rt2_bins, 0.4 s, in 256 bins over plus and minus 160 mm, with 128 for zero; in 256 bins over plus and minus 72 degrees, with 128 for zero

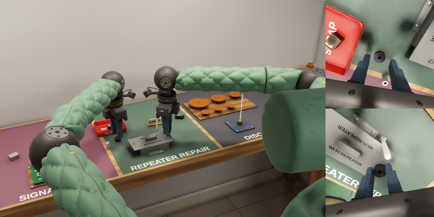R 817 -308 841, 0 0 -100, 51 -86 0, 23. L 953 -169 820, 0 0 -100, -99 15 0, 38. Camera -88 461 1560, 68 -56 -47, -64 -76 -2

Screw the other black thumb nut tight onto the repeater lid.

0 128 129 127 128 128 128 255 128 129 128 128 128 128 167
